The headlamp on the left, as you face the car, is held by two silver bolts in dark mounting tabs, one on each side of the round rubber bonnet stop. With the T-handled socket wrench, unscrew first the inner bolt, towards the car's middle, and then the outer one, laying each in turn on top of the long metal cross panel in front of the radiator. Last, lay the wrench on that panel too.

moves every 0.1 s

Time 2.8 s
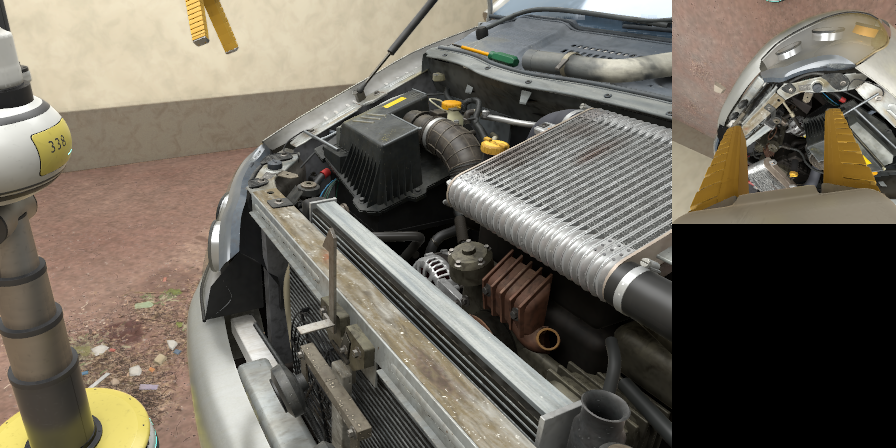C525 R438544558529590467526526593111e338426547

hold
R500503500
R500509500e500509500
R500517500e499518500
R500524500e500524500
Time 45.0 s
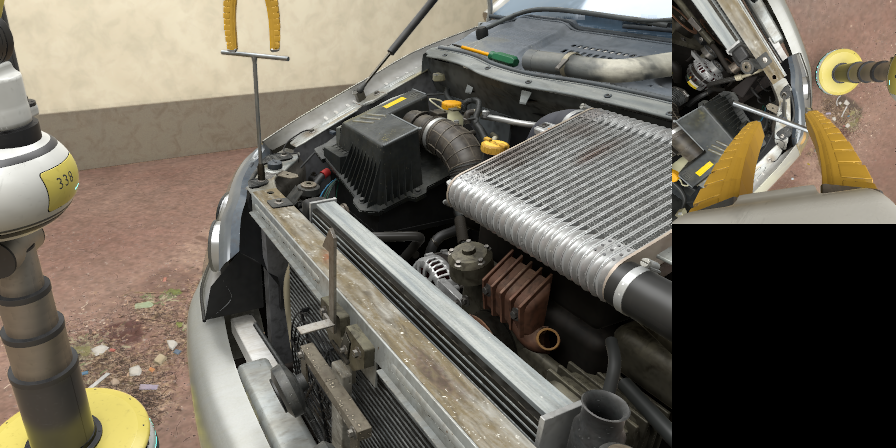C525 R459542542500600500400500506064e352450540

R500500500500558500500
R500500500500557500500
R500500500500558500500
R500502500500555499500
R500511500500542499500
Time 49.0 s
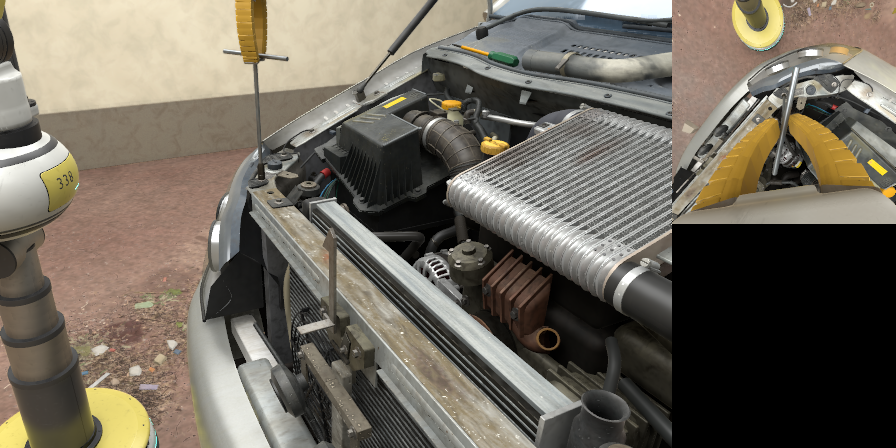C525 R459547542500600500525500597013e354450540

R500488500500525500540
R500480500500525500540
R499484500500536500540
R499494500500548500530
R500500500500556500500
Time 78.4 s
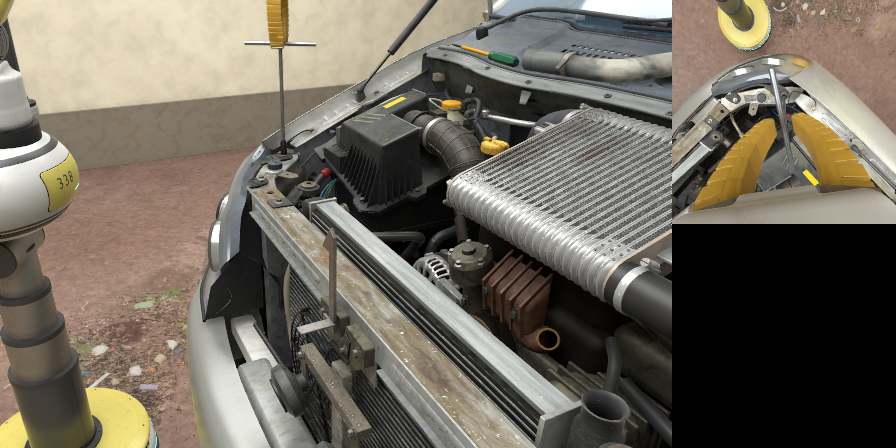C525 R468546586500600500510500600024e365457554

hold
hold
hold
hold
hold
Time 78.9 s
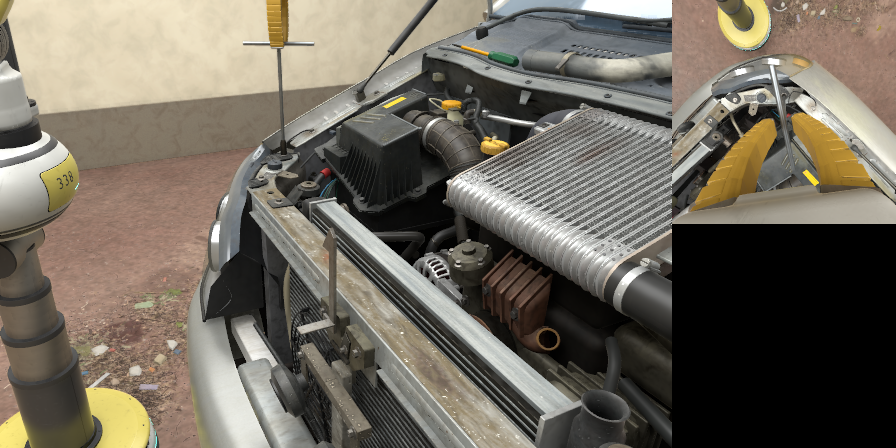C525 R468546586500600500510500600024e365457554

R500490500
R500481500500504500500
R500484500500523500500
R500494500500544500500
R501500500500555500500
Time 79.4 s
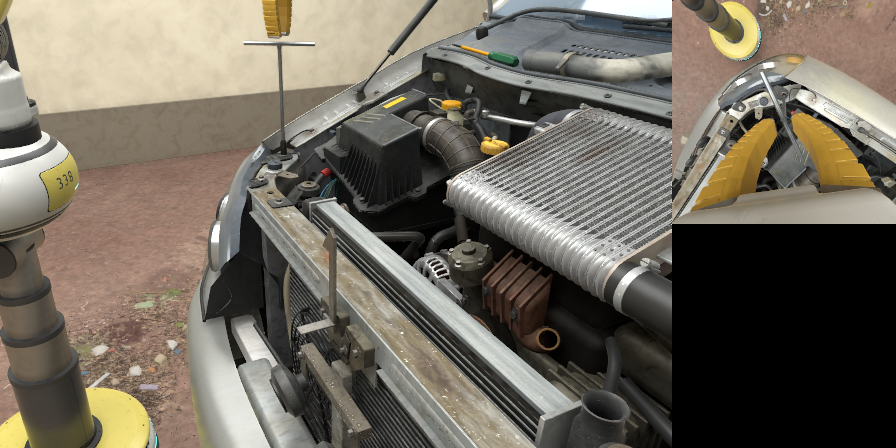C525 R468540587500600500540500592024e364456553

R500501500500558500500
R499500500500557500500
R500500500500559500500
R500500500500558500500
R500500500500558500500
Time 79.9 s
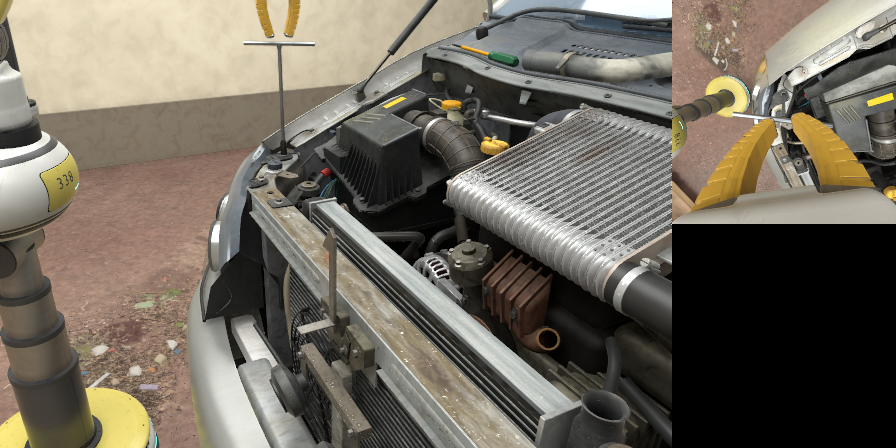C525 R468541586500600500599500512024e364456553

R500500500500559500500
R500500497500556500500
R497500480500543500500
R494499461500529500500
R492499452500521500500
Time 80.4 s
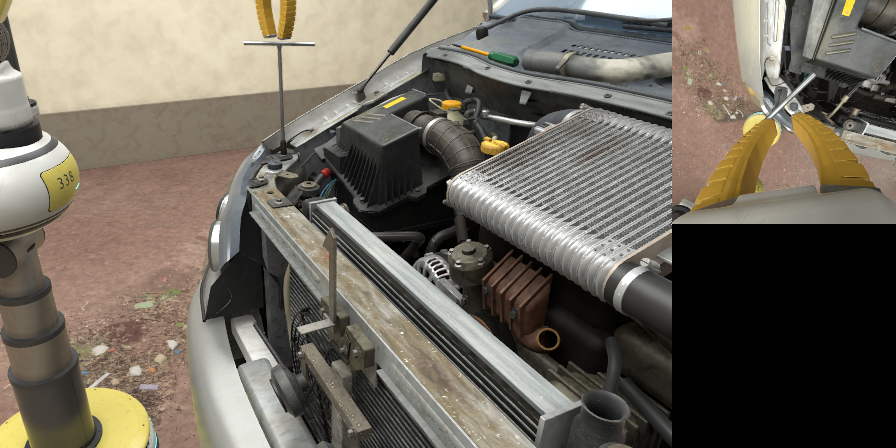C525 R467541579500600500575500434024e361454551

R493501454500520501500
R494505459500520501500
R494507462499520500500
R494509464499520500500
R495512467499520500500
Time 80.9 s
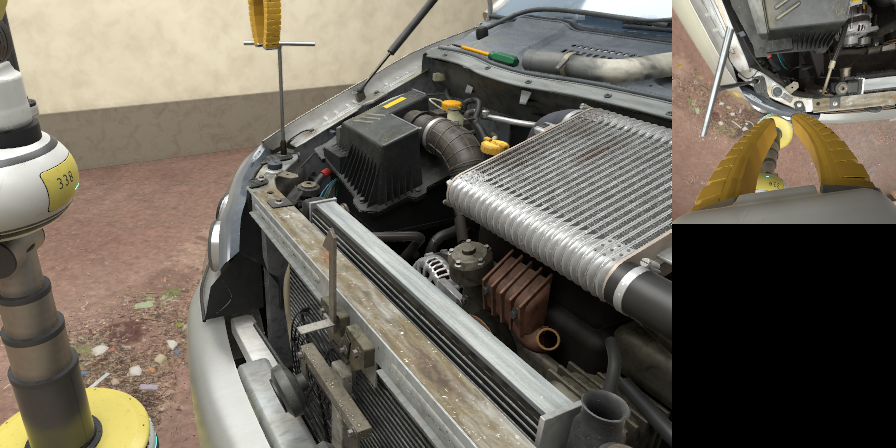C525 R463543557500600500546500411024e356452544

R497517472500519500500
R497522475500519500500
R496528478499520500500
R497534482499520501500
R498543487500520501500
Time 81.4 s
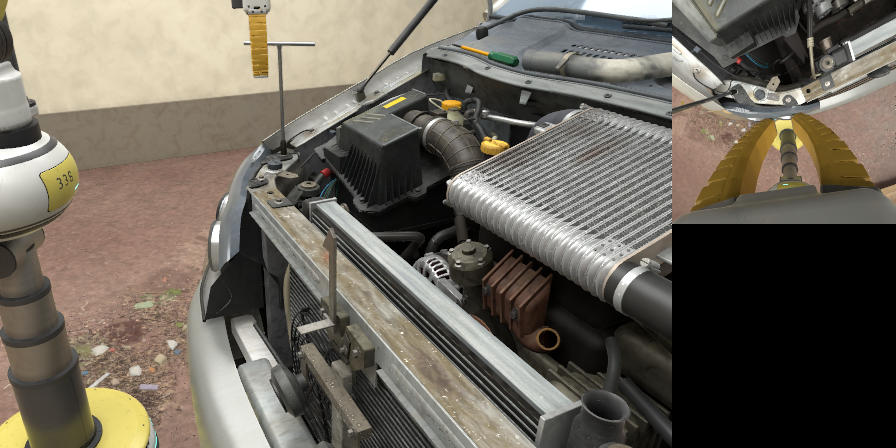C525 R461556544500600500512500401024e359453541

R500549490500519500500
R499553493499517500500
R499555496499516500500
R500557499500514500500
R501555499500512500500
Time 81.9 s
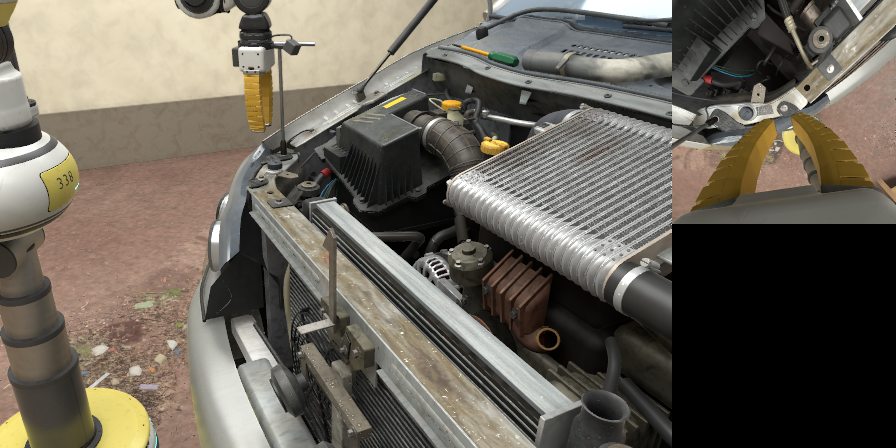C525 R461584541501600500481500402024e372460540

R500551499500510501500
R500545500500508501500
R500534500500505500500
R500520500
R499508500
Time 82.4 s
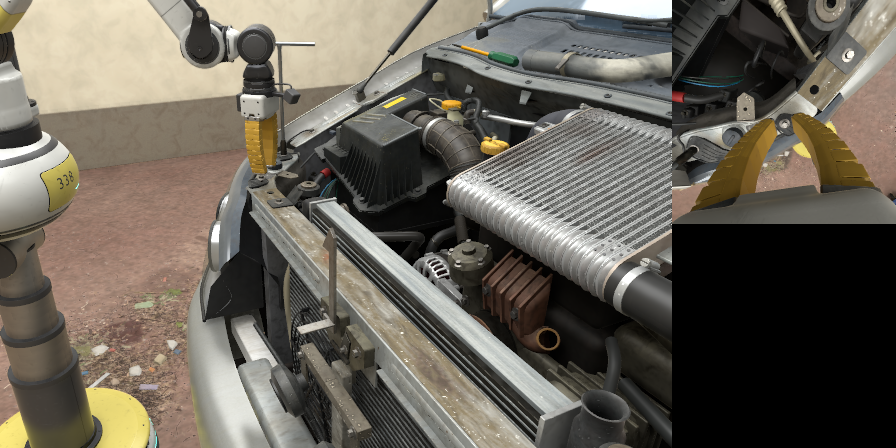C525 R461605541500600500469500405024e385470540

hold
hold
hold
R500507501500498500500
R501513501500497500500
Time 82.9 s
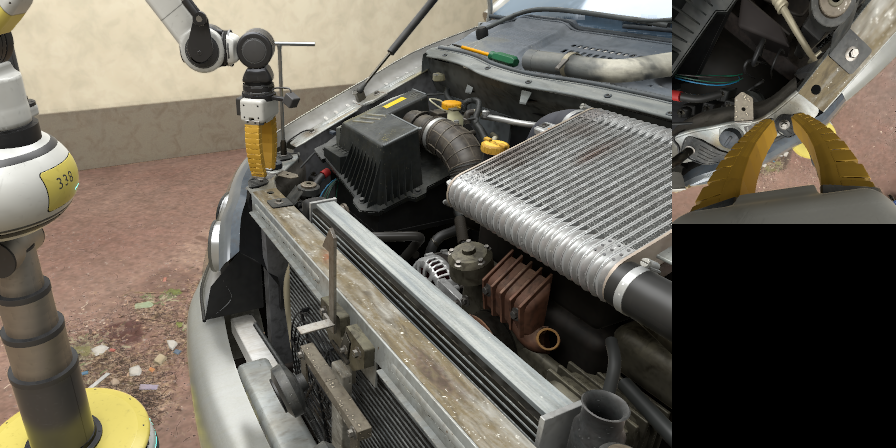C525 R461607541500600500471500404024e386471540

R501513501
R500509500
hold
R500501500
hold
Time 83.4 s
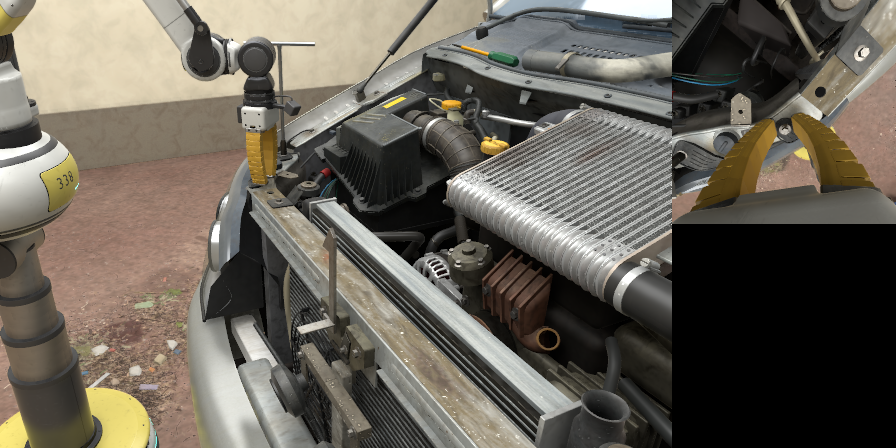C525 R461610541500600500472500404024e388473540

R500500500500500500483
R500500500
hold
hold
hold
hold
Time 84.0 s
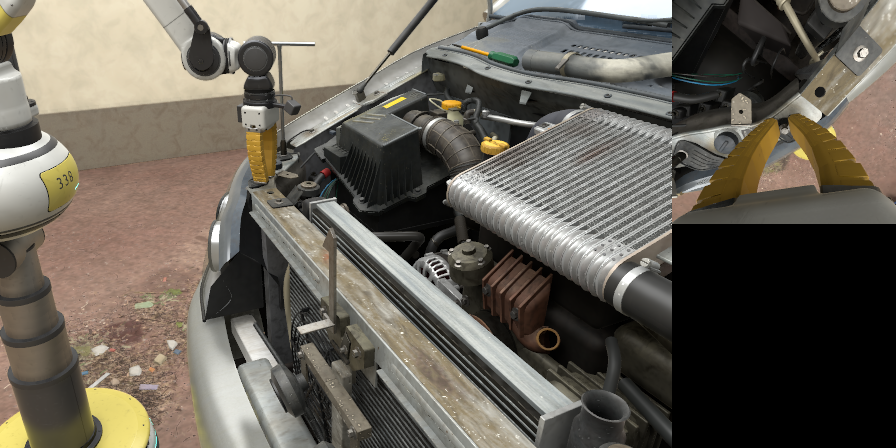C525 R461610541500600500472500404013e388473540

hold
R500503500500500500497
hold
hold
R500501500
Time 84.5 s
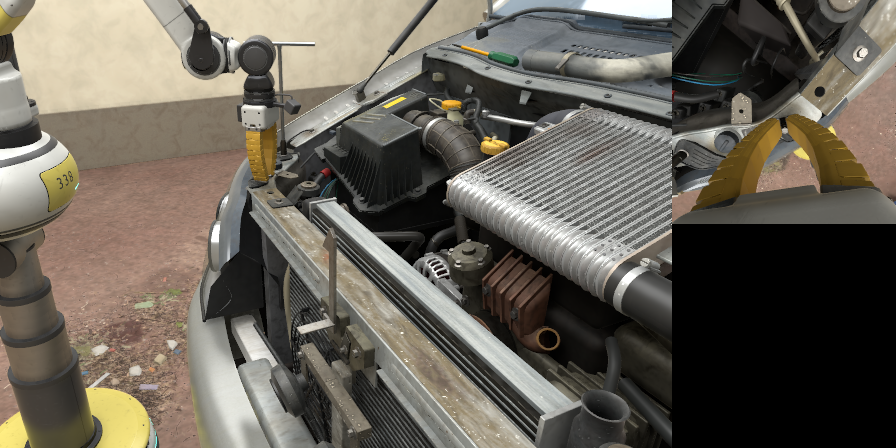C525 R461610541500600500472500404008e388473540

R501498500
R501490500
R500483500
R499485500
hold
